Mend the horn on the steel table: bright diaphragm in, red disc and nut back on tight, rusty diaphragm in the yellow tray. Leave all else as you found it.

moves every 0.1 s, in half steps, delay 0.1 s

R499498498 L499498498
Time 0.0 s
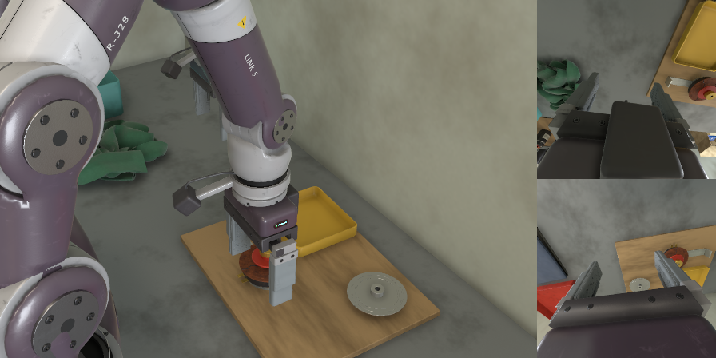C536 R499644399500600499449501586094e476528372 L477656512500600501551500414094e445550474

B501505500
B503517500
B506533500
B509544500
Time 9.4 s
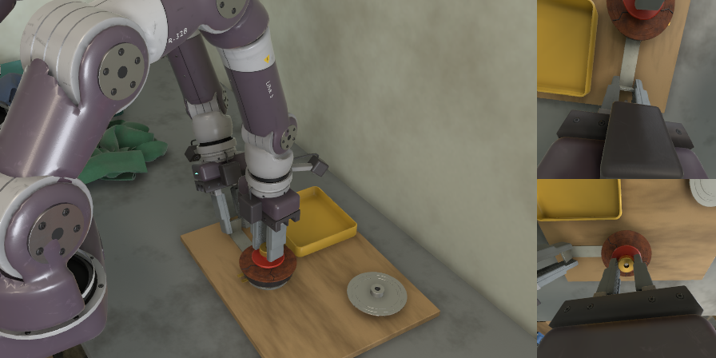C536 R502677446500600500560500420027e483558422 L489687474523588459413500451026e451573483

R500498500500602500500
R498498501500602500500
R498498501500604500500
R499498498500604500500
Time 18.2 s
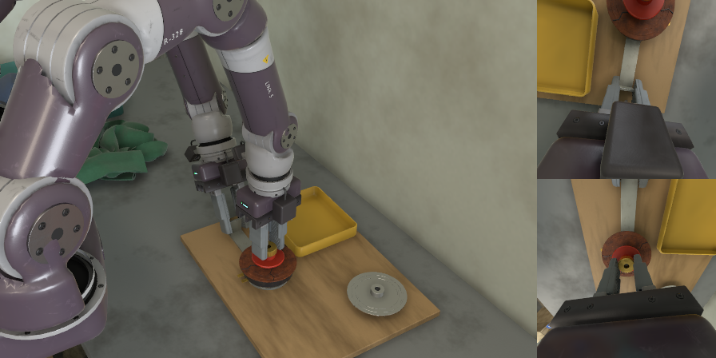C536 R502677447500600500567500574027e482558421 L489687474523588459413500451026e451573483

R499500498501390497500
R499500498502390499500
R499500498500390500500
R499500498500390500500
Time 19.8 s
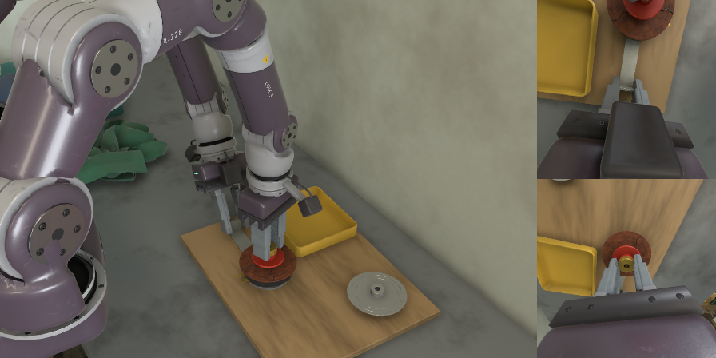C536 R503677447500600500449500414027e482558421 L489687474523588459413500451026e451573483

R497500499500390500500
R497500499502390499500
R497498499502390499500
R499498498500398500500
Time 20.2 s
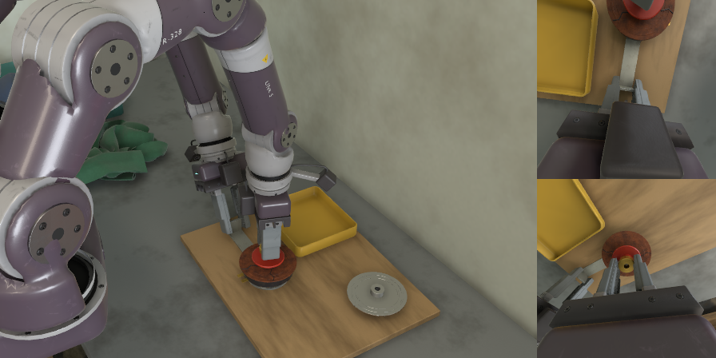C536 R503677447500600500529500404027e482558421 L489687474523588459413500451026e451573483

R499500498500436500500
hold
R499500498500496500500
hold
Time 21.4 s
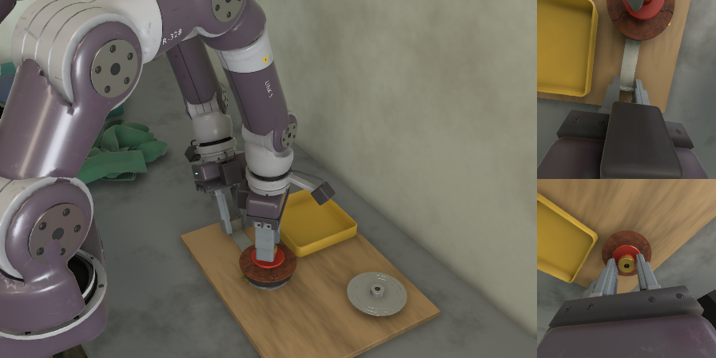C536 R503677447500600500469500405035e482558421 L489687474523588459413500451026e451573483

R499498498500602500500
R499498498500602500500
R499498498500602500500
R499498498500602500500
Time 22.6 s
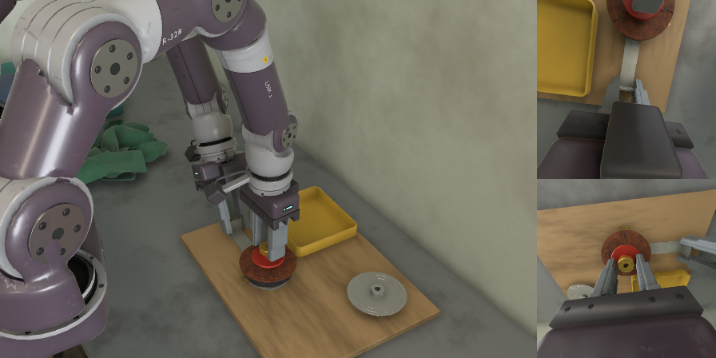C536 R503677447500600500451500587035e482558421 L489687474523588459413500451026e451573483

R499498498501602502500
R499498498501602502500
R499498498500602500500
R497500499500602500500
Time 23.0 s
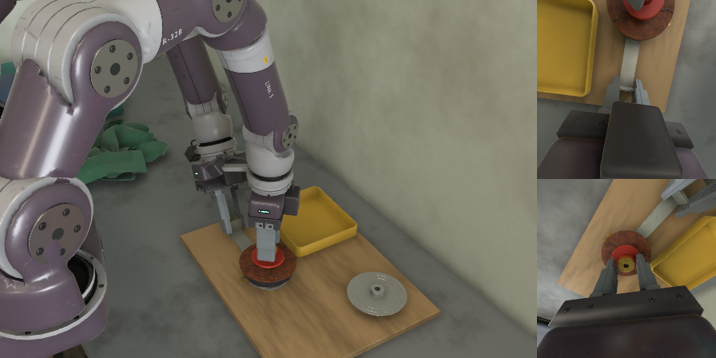C536 R503677447500600500526500596035e482558421 L489687474523588459413500451026e451573483

R497500499500602500500
R499498498500602500500
R499498498500602500500
R499498498500602500500
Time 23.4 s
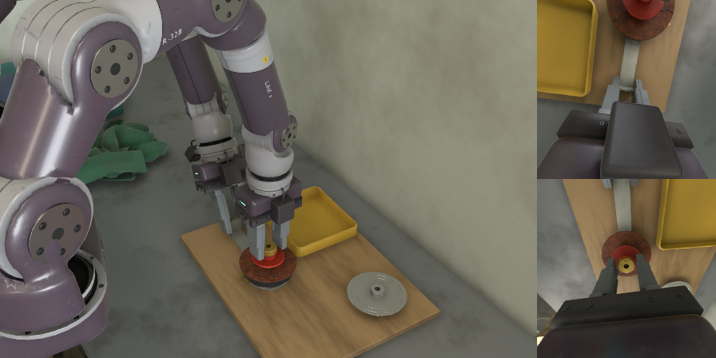C536 R503677447500600500591500542035e482558421 L489687474523588459413500451026e451573483

R499498498500588500465
R499498498500512500500
R499498498502432499500
R499498498502396499500
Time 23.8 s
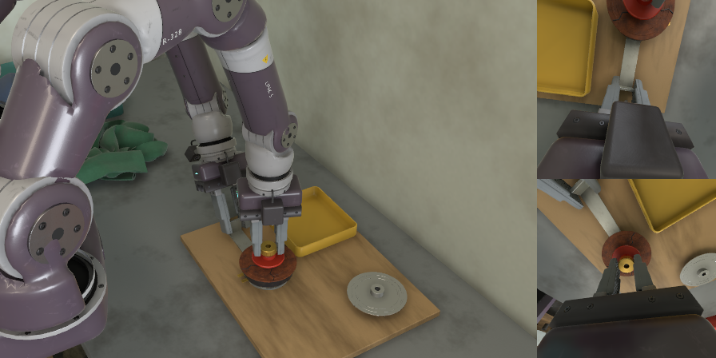C536 R503677447500600500598500522027e482558421 L489687474523588459413500451026e451573483

R499498498500390500500
R499498498499390498500
R499498498501390497500
R499498498500390500500
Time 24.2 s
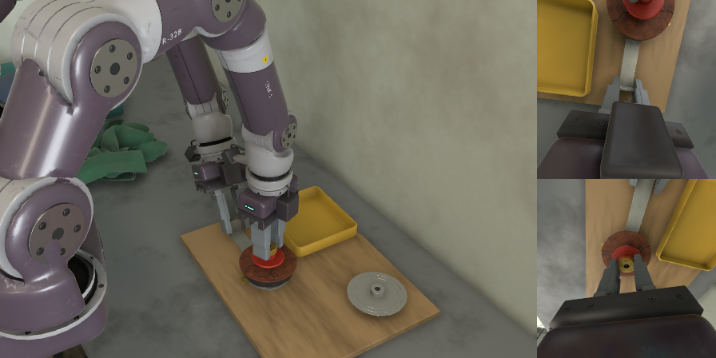C536 R503677447500600500550500587027e482558421 L489687474523588459413500451026e451573483

R499498498500390500500
R499498498502390499500
R499498498502390499500
R499498498500390500500
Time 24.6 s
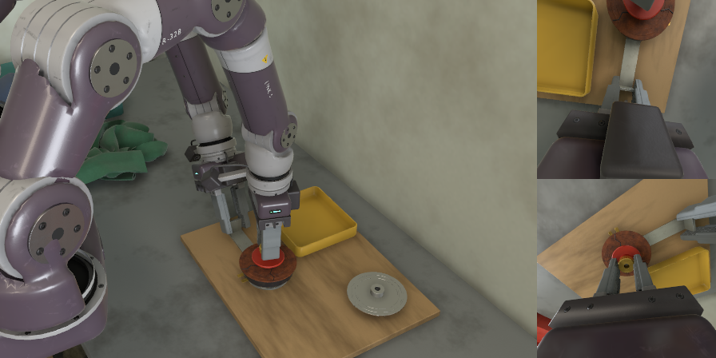C536 R503677447500600500470500595027e482558421 L489687474523588459413500451026e451573483

R499498498500390500500
R499498498502390499500
R499498498502390499500
R499498498500388500500
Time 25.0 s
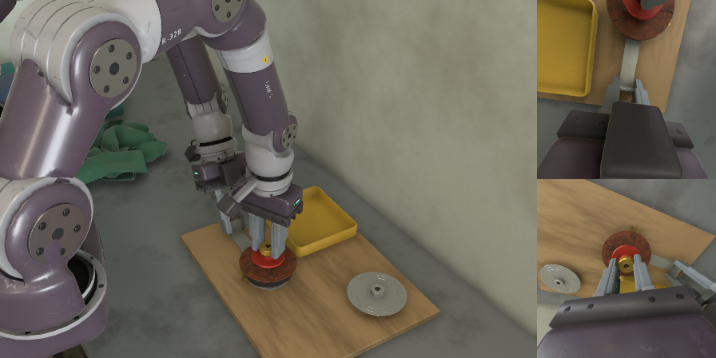C536 R503677447500600500409500542027e482558421 L489687474523588459413500451026e451573483

R499498498499388498500
R499498498499390498500
R499498498500390500500
R499498498502390499500
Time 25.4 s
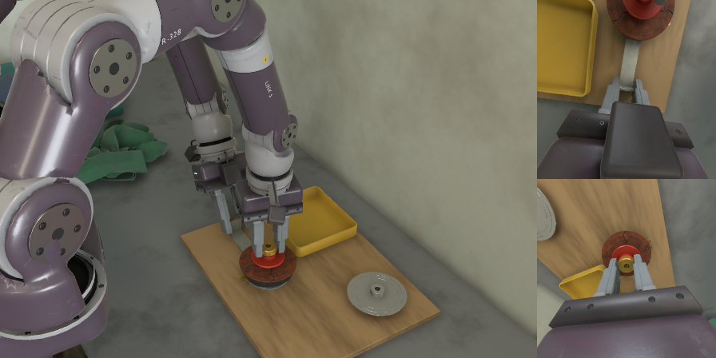C536 R503677447500600500408500461027e482558421 L489687474523588459413500451026e451573483

R499498498502390499500
R499498498499390498500
R499498498501388497500
R499498498502390499500
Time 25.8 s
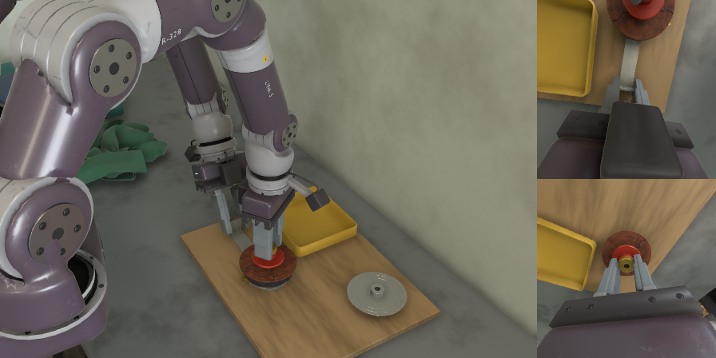C536 R503677447500600499467499406027e482558421 L489687474523588459413500451026e451573483

R499498498500390500500
R499498498500390500500
R499498498502398499500
R499498498502436499500
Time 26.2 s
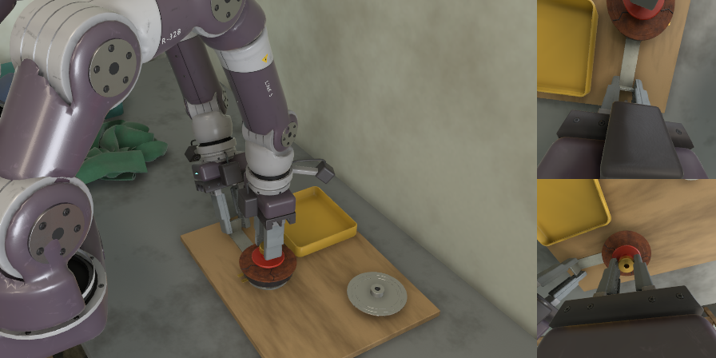C536 R503677447500600499547500412027e482558421 L489687474523588459413500451026e451573483

hold
R499498498500496500500
hold
hold
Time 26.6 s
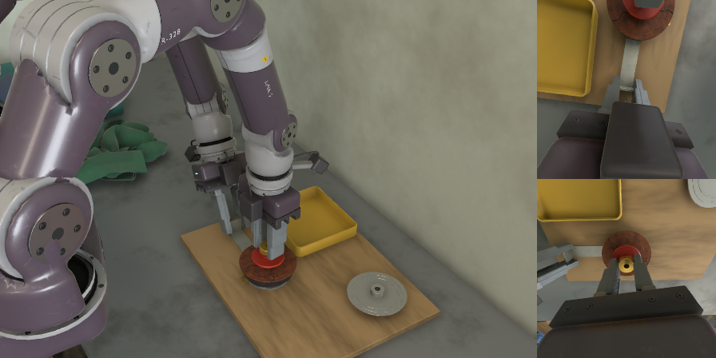C536 R503677447500600500563500423027e482558421 L489687474523588459413500451026e451573483

R499498498500544500510
R499498498500588500508
R499498498500604500500
R499498498500606500500
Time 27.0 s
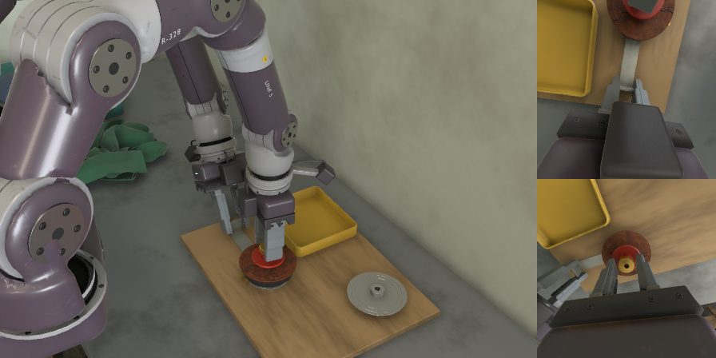C536 R503677447500600500526500403035e482558421 L489687474523588459413500451026e451573483

R497498499500604500500
R497498499500604500500
R499500498500604500500
R499500498500606500500
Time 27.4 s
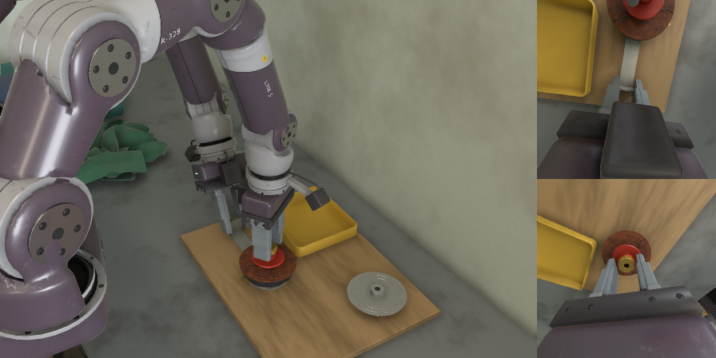C536 R503677447500600500442500419035e482558421 L489687474523588459413500451026e451573483

R499498498500606500500
R499498498500604500500
R499498498500604500500
R499498498500604500500
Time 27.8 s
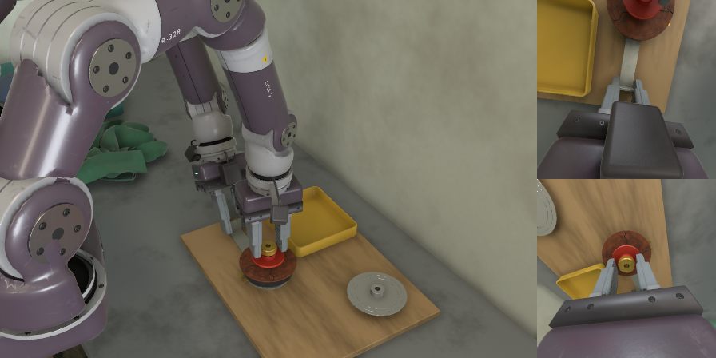C536 R503677447500600500403500475035e482558421 L489687474523588459413500451026e451573483

R499498498500606500500
R499498498500606500500
R497498499501604502500
R497498499503604501500
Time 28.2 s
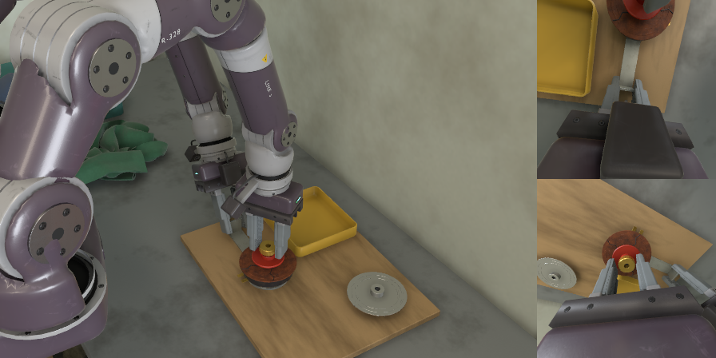C536 R503677447500600499414500552035e482558421 L489687474523588459413500451026e451573483

R499498498500604500500
R499498498500604500500
R499500498500604500500
R499500498500604500500
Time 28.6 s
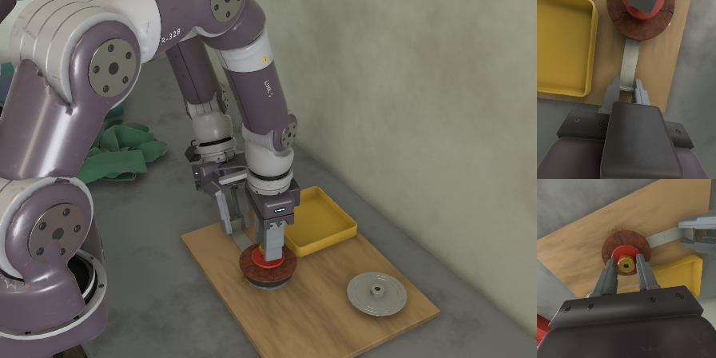C536 R503676447500600500477500597035e482558421 L489687474523588459413500451026e451573483

R499498498500604500500
R499498498500604500500
R499498498500604500500
R497498499500606500500
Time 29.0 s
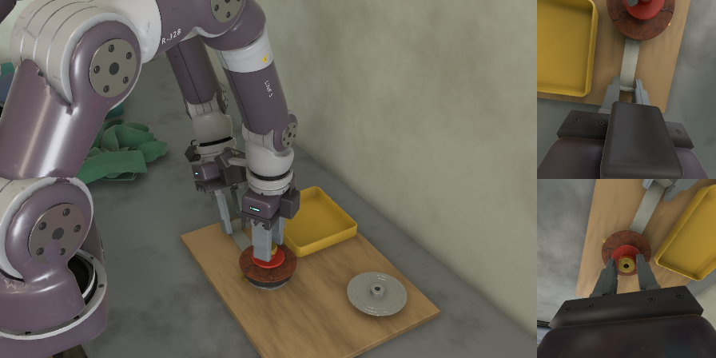C536 R503677447500600499552501585035e482558421 L489687474523588459413500451026e451573483

R497498499502606499500
R499498498502604499500
R499498498501604502500
R499498498501590502465
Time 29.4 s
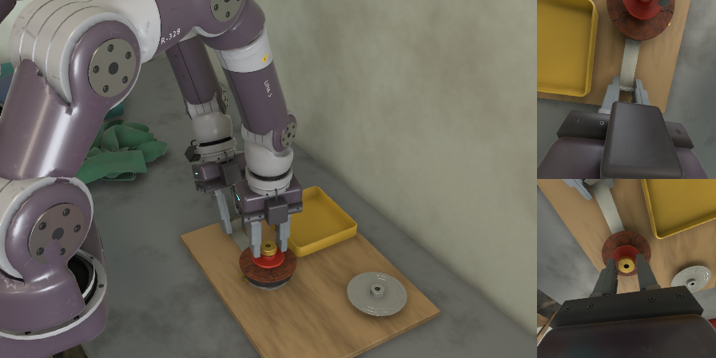C536 R503677447500600500597500522035e482558421 L489687474523588459413500451026e451573483

R499498498500514500500
R499498498499432498500
R499498498499396498500
R499498498502390499500
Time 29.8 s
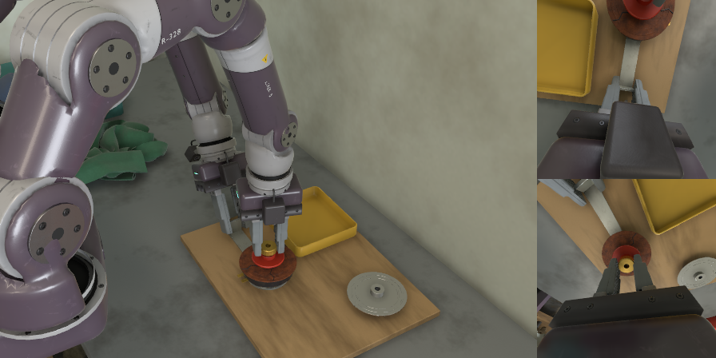C536 R503677447500600500596500529027e482558421 L489687474523588459413500451026e451573483

R499498498502390499500
R499498498501388497500
R499498498499390498500
R499498498500390500500
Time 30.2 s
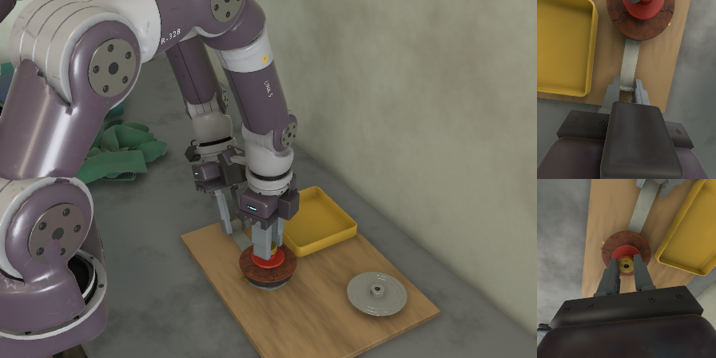C536 R503676447500600500542500591027e482558421 L489687474523588459413500451026e451573483

R499498498502390499500
R499498498502390499500
R499498498500390500500
R499498498500390500500
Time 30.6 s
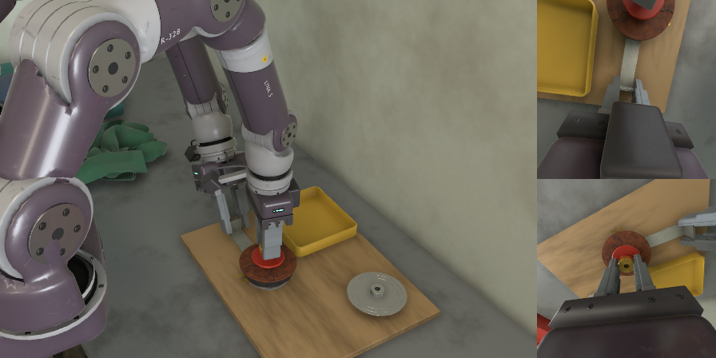C536 R503676447500600500462500592027e482558421 L489687474523588459413500451026e451573483

R499498498502390499500
R499498498502390499500
R500498500500390500500
R500498500500390500500
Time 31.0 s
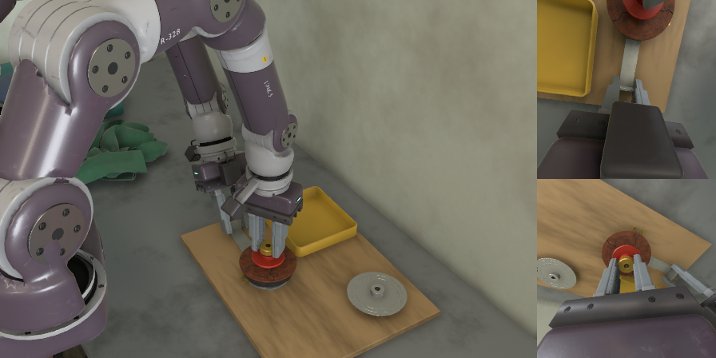C536 R503676446500600500406500534027e482558420 L489687474523588459413500451026e451573483

R499498498502390499500
R499498498502390499500
R497498499499390498500
R497498499499388498500
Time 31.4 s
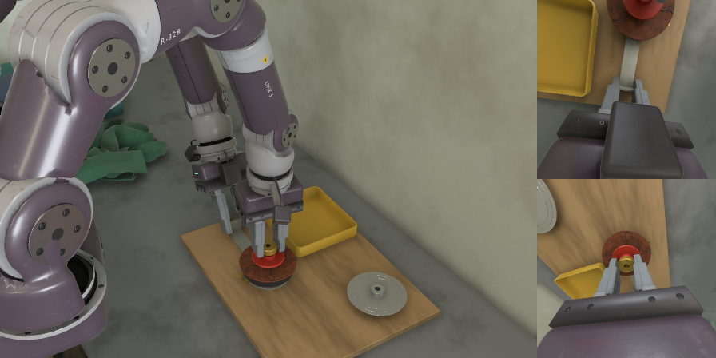C536 R503676447500600499417500444027e481558420 L489687474523588459413500451026e451573483

R499498498502388499500
R499498498502390499500
R497496499500392500500
R497496499500390500500
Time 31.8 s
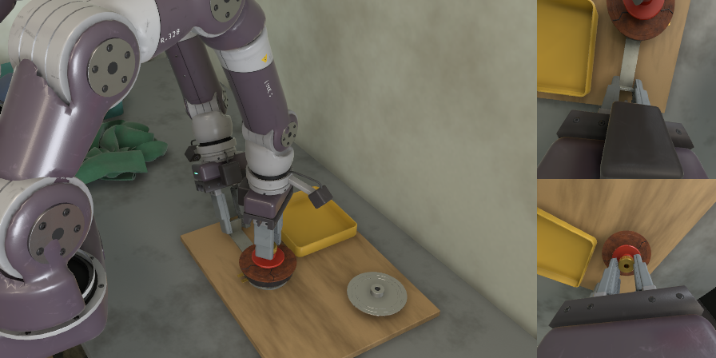C536 R503676447500600500476500403027e481558420 L489687474523588459413500451026e451573483

R499494498502390499500
R499494498502398499500
R499496498500436500500
R499498498500476500500
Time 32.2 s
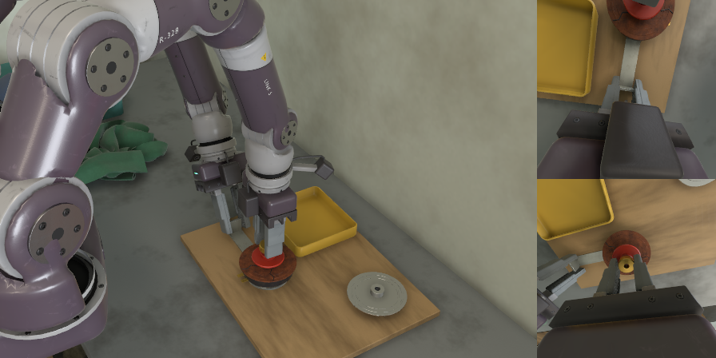C536 R503676447500600500550500413027e481557420 L489687474523588459413500451026e451573483

hold
hold
R500482496
R506468490500502500500
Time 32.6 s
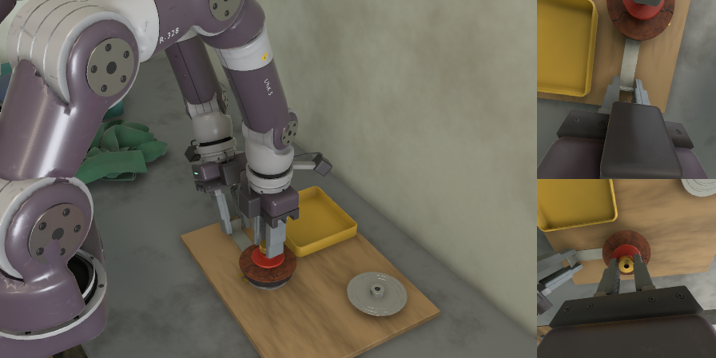C536 R503675446500600500554500416027e481558420 L489687474523588459413500451026e451573483

R519476472500510500500
R533494454500518500500
R547512438500524500500
R555528427500530500500
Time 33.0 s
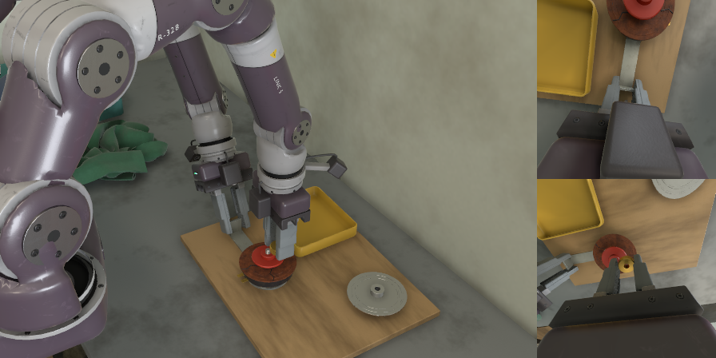C536 R508672440500600500546500411027e483554415 L489687474523588459413500451026e451573483

R554544430499530498500
R546556440499524498500
R529558460499514498500
R512554480
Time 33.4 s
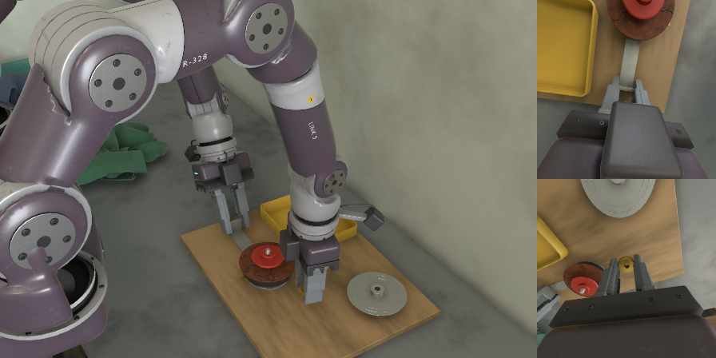C536 R519683426499600500528501404027e494561409 L489687474523588459413500451026e451573483

R504540494
R501524497
R499510498
hold
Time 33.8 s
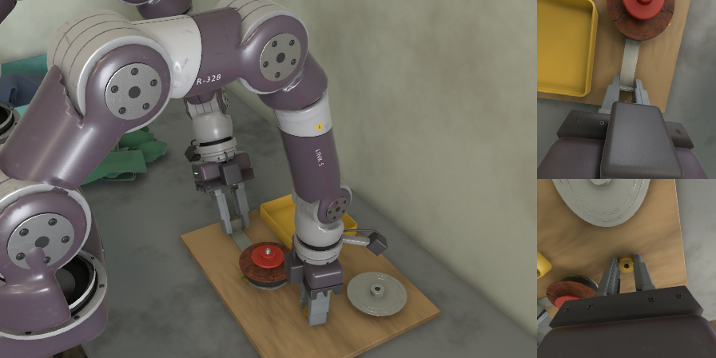C536 R520690424500600500527500404027e498568409 L489687474523588459413500451026e451573483

hold
R499498498
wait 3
R499498498500500500513
hold
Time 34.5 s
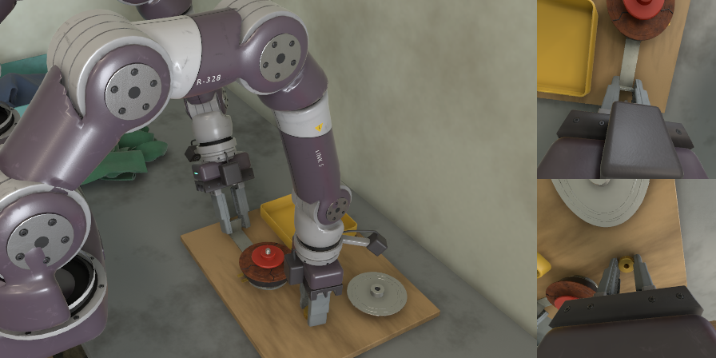C536 R520690424500600500527500404027e498569409 L489687474523588459413500451026e451573483

hold
hold
R498492501
R496474502
R490454507500498500500
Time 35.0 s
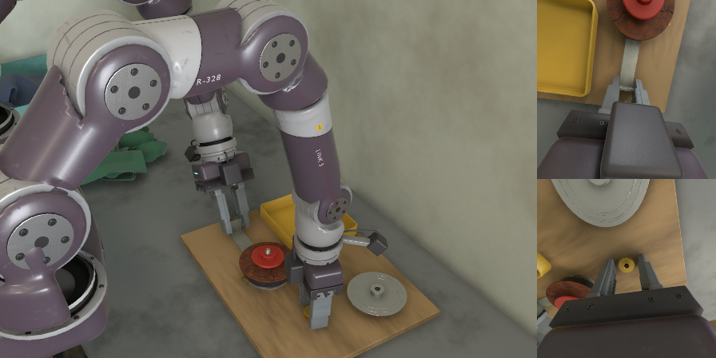C536 R520690424500600500527500404040e498568409 L489687474523588459413500451026e451573483

R480438522500494500500
R466434540500486500500
R453446558500476500500
R444464567500470500500
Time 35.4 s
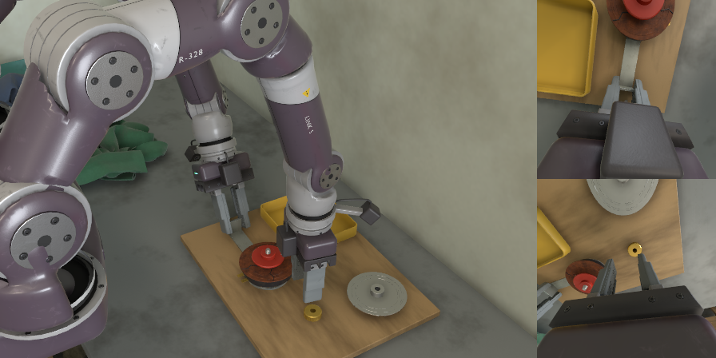C536 R516678429501600500532500405040e491558410 L489687474523588459413500451026e451573483

R444480567499468503500
R452496556499472503500
R465518541501484502500
R477530525
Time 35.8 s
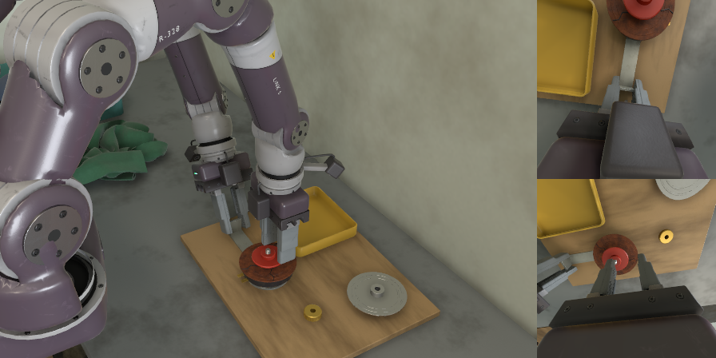C536 R505673443500600499552499414040e482555417 L489687474523588459413500451026e451573483

R488530508
R496522502
R499510498
hold
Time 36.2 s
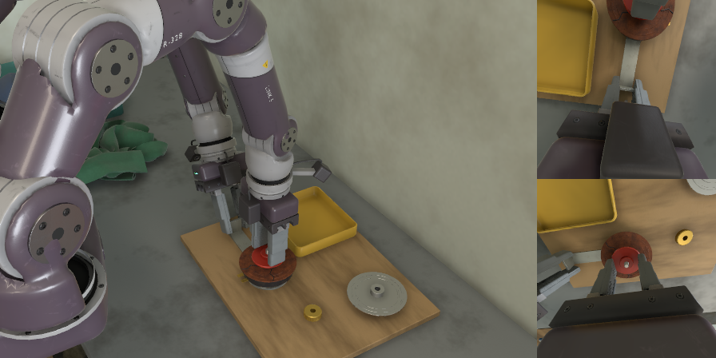C536 R503679447500600500554500416040e482560421 L489687474523588459413500451026e451573483

hold
hold
R499500498500500500460
hold
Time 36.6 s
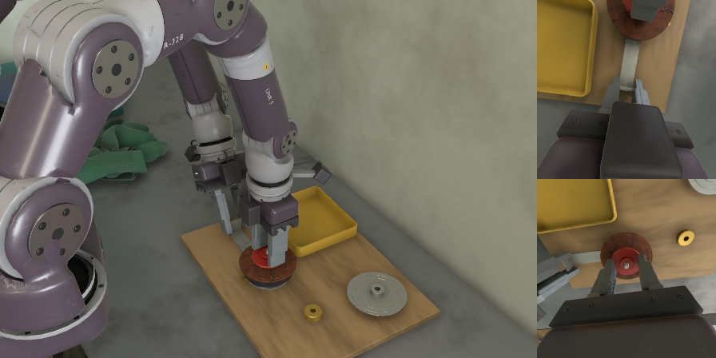C536 R503680447500600500554500416040e482561421 L489687474523588459413500451026e451573483

hold
hold
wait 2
R499488498
R499480498
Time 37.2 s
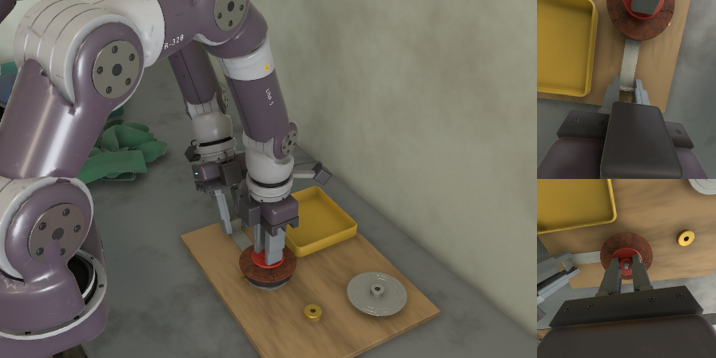C536 R503680447500600500554500416023e482561421 L489687474523588459413500451026e451573483

R497472499
R502466499
R518468500500502500500
R536478500500506500500
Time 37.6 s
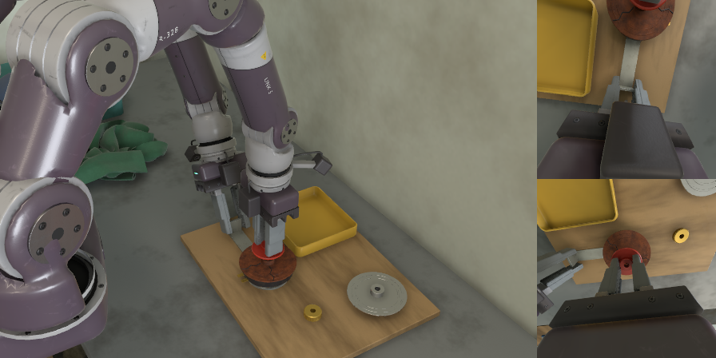C536 R503674447500600500554500416023e481557420 L489687474523588459413500451026e451573483

R564498501500512500500
R584520502500518500500
R586544501501520497500
R572558501501516497500
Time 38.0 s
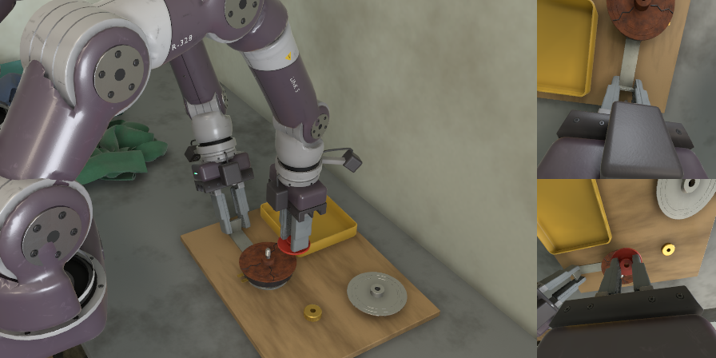C536 R516674447499600499546500411023e488560418 L489687474523588459413500451026e451573483

R545560499501510497500
R521554498
R506540499
R500524500
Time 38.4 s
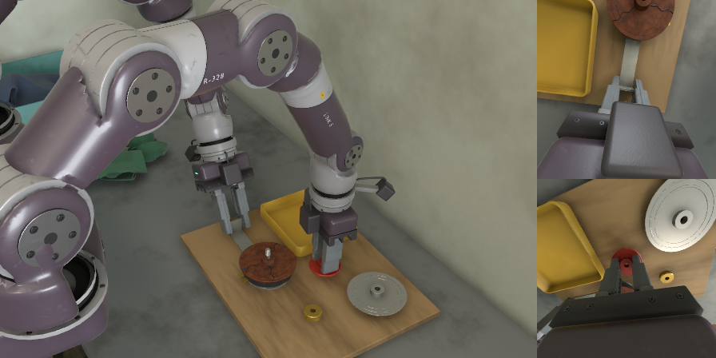C536 R527687447500600500539500408023e496574419 L489687474523588459413500451026e450573483

R497510499
hold
hold
R499498498500500500515
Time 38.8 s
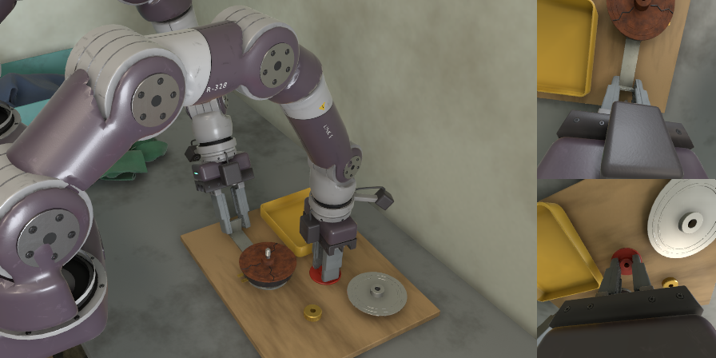C536 R527690448500600500539500408023e496576420 L489687474523588459413500451026e451573483

hold
hold
hold
hold
R497486499
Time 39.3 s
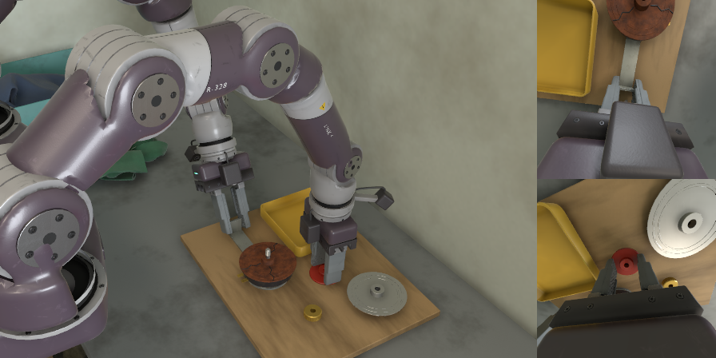C536 R527690447500600500539500408038e496576420 L489687474523588459413500451026e451573483

R496468497
R487442497
R471426497500498500500
R442432496500490500500
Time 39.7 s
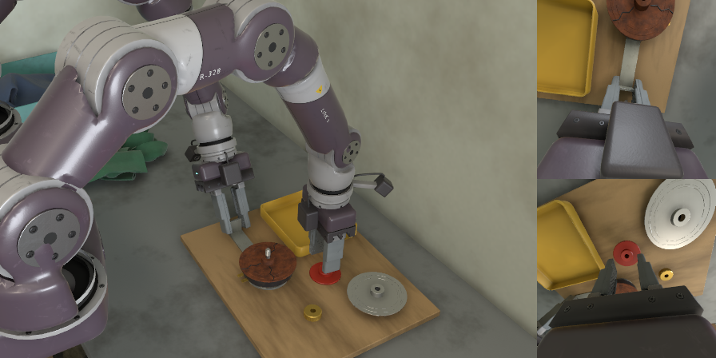C536 R525681447501600500539500408038e494570419 L489687474523588459413500451026e451573483

R417452496498480501500
R405478495499478503500
R412504496499482503500
R444528495500488500500
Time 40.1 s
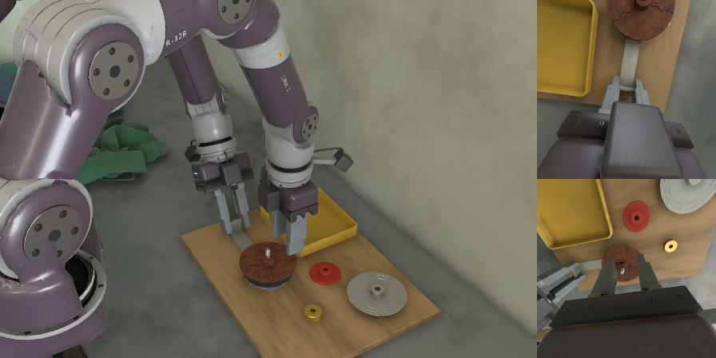C536 R508673447501600500550500414038e484557418 L489687474523588459413500451026e451573483

R473544496
R490540498
R497526499
R499514498
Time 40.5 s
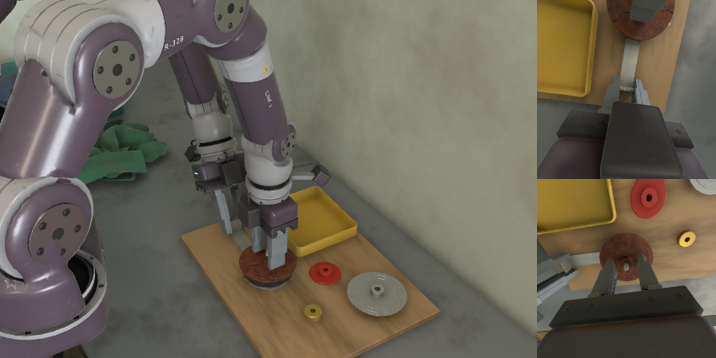C536 R503681447501600500554500416038e482561422 L489687474523588459413500451026e451573483

hold
hold
R496498497500500500462
hold
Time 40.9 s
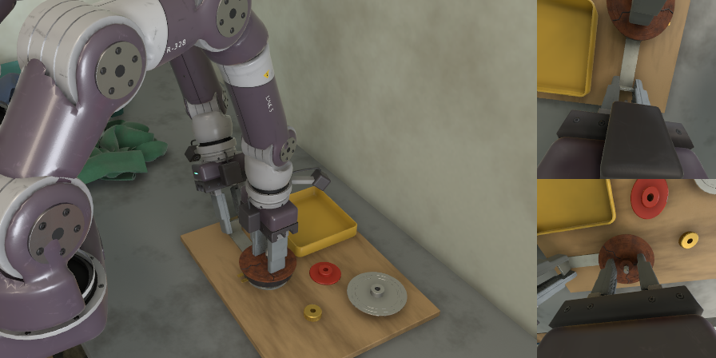C536 R503683447501600500554500416038e483563422 L489687474523588459413500451026e451573483

R499498498
hold
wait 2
R499486498
R499472498
